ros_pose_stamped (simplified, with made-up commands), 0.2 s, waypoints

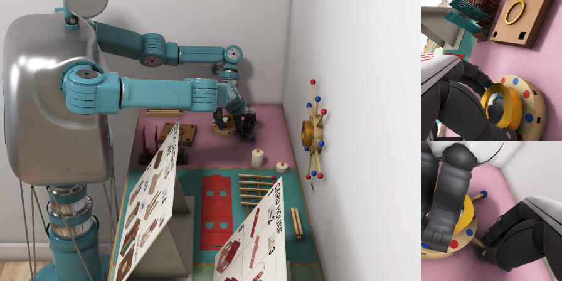R 607 31 21, 1 4 -100, 89 46 3, 2, tips 14 39 124, 21 55 125, 4 57 125. L 569 101 39, 17 -19 -97, 72 69 -1, 62, tips 15 -8 124, 21 -85 125, 3 -84 125. Base. Camera -51 -1600 1067, 27 81 -52, 95 -31 1
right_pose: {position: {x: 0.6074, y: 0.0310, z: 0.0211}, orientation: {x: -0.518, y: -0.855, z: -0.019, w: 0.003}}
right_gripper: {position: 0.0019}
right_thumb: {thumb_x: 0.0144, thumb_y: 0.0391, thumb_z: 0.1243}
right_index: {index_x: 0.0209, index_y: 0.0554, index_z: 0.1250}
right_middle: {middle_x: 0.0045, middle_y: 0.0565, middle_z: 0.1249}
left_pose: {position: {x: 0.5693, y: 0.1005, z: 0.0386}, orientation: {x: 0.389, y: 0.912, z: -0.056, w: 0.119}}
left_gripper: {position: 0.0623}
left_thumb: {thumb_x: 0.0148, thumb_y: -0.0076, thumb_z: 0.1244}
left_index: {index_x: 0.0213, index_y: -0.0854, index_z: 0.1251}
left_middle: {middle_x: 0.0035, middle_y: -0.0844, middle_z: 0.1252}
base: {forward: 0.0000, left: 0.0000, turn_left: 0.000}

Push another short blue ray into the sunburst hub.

right_pose: {position: {x: 0.6078, y: 0.0305, z: 0.0199}, orientation: {x: -0.518, y: -0.855, z: -0.019, w: 0.003}}
right_gripper: {position: 0.0052}
right_thumb: {thumb_x: 0.0143, thumb_y: 0.0369, thumb_z: 0.1244}
right_index: {index_x: 0.0221, index_y: 0.0578, index_z: 0.1251}
right_middle: {middle_x: 0.0045, middle_y: 0.0589, middle_z: 0.1250}
left_pose: {position: {x: 0.5693, y: 0.1007, z: 0.0289}, orientation: {x: 0.388, y: 0.912, z: -0.051, w: 0.119}}
left_gripper: {position: 0.0479}
left_thumb: {thumb_x: 0.0162, thumb_y: -0.0302, thumb_z: 0.1223}
left_index: {index_x: 0.0207, index_y: -0.0714, index_z: 0.1243}
left_middle: {middle_x: 0.0037, middle_y: -0.0771, middle_z: 0.1242}
base: {forward: 0.0000, left: 0.0001, turn_left: 0.000}
